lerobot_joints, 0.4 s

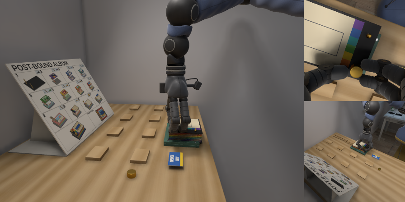R joints 120 45 -121 130 -70 11 44, 587 -231 48, -1 1 -100, -60 80 1, 19, tips 0 -22 159, 15 20 160, -15 20 160. Torso joints 594. Base. Camera 347 365 295, 46 -85 -23, -88 -48 -1
{"j1.pos": 120.0, "j2.pos": 45.2, "j3.pos": -120.8, "j4.pos": 130.0, "j5.pos": -70.2, "j6.pos": 10.5, "j7.pos": 44.4, "grip.pos": 13, "thumb_x.pos": 0.0, "thumb_y.pos": -21.5, "thumb_z.pos": 158.6, "index_x.pos": 15.2, "index_y.pos": 20.1, "index_z.pos": 159.9, "middle_x.pos": -15.2, "middle_y.pos": 20.1, "middle_z.pos": 160.4, "t1.pos": 593.8, "forward.pos": 0.0, "left.pos": 0.0, "turn_left.pos": 0.0}

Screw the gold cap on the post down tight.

{"j1.pos": 121.3, "j2.pos": 44.4, "j3.pos": -122.6, "j4.pos": 130.1, "j5.pos": -68.8, "j6.pos": 10.7, "j7.pos": 0.0, "grip.pos": 13, "thumb_x.pos": 0.0, "thumb_y.pos": -21.4, "thumb_z.pos": 158.6, "index_x.pos": 15.2, "index_y.pos": 20.2, "index_z.pos": 159.8, "middle_x.pos": -15.2, "middle_y.pos": 19.4, "middle_z.pos": 160.4, "t1.pos": 593.1, "forward.pos": 0.0, "left.pos": 0.0, "turn_left.pos": 0.0}
